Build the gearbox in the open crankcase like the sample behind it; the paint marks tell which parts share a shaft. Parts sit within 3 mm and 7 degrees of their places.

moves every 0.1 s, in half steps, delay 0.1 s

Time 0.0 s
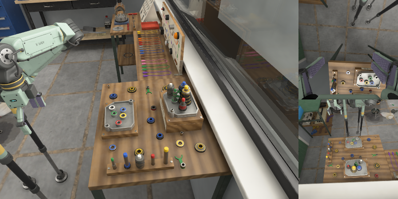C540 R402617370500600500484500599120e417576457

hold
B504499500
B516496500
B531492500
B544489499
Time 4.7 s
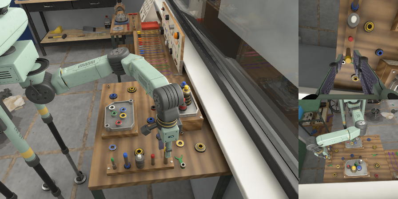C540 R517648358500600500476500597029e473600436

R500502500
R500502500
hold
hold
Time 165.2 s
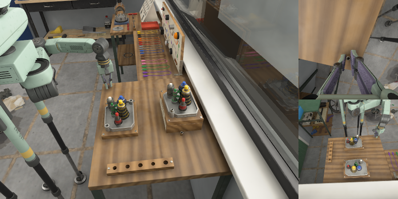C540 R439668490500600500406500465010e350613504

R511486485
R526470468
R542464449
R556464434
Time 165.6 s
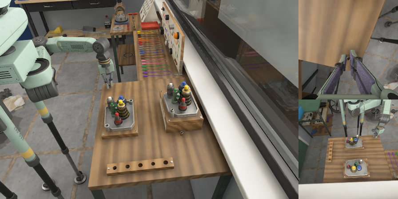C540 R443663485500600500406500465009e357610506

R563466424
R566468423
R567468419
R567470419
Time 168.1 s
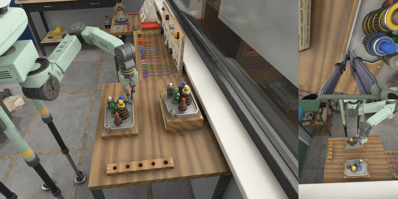C540 R477654443500600500406500465009e411595504

R500500500
hold
hold
hold
R500500500500500500510
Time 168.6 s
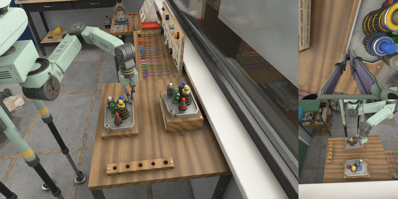C540 R477654443500600500406500465009e411595504

R500500500500500500508
hold
hold
R500498500
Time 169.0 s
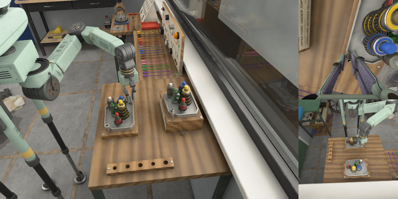C540 R477654443500600500406500465017e411595504

R500490500
R499484502
R497486501
R497492501
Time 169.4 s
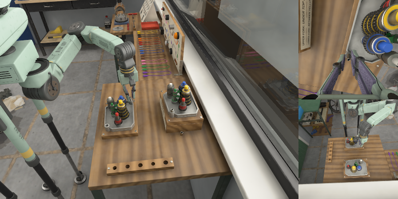C540 R477652443500600500406500465017e410594504

R499496502
hold
R500500500
R500500500500500500489
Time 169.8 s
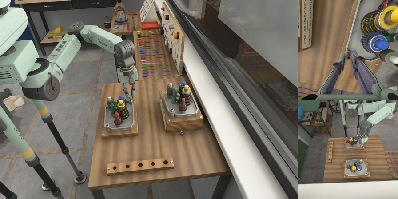C540 R477651443500600500406500465017e410594504

hold
R500500500
hold
hold
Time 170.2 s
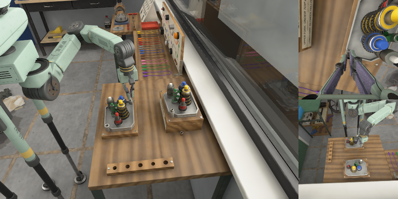C540 R477651443500600500406500465002e410594504

hold
R500502500
R500508500
R500514500
R500516500
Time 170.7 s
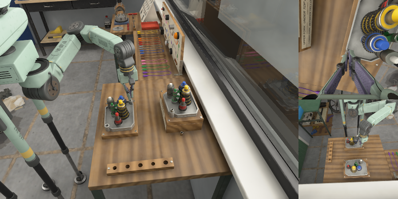C540 R477652443500600500406500465002e410594504

R498520499
R499526497
R497530496
R496536494
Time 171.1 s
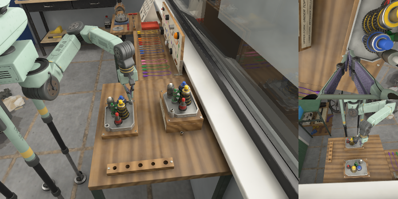C540 R477652444501600501407501464001e410594504

R497538492
hold
hold
R498536490496500503497
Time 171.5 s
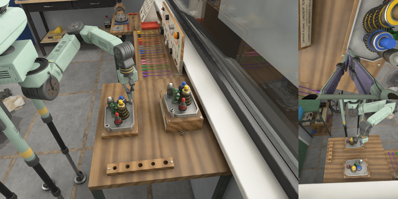C540 R477653445501600502407502464001e410594504

hold
R501536489495502502505
R501536489495502502500
hold
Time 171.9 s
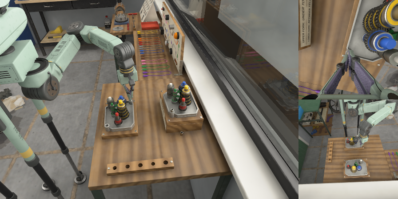C540 R477653445501600502407502464002e410594504

R499536488496500503497
hold
R501536489495502502506
hold
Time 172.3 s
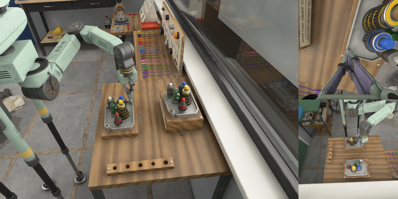C540 R476653444501600502407501464000e410594504

hold
R501536489495500502497
hold
hold
